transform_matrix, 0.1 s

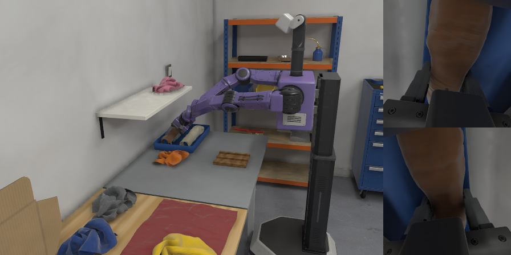R 756 -125 42, 65 0 -76, 76 0 65, 53. L 755 12 41, 65 0 -76, -76 0 -65, 52. Base. Camera 57 1772 732, 29 -90 -32, -95 -30 -3
right matrix: 0.006 0.762 0.648 0.756 1.000 -0.003 -0.005 -0.125 -0.001 0.648 -0.762 0.042; gripper: 0.053
left matrix: 0.003 -0.763 0.646 0.755 -1.000 0.000 0.004 0.012 -0.003 -0.646 -0.763 0.041; gripper: 0.052
base: 0.000 0.000 0.000

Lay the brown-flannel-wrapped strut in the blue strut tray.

right matrix: 0.004 0.802 0.597 0.750 1.000 -0.008 0.004 -0.124 0.008 0.597 -0.802 0.041; gripper: 0.047
left matrix: -0.015 -0.807 0.591 0.746 -1.000 0.018 -0.002 0.010 -0.009 -0.591 -0.807 0.036; gripper: 0.046
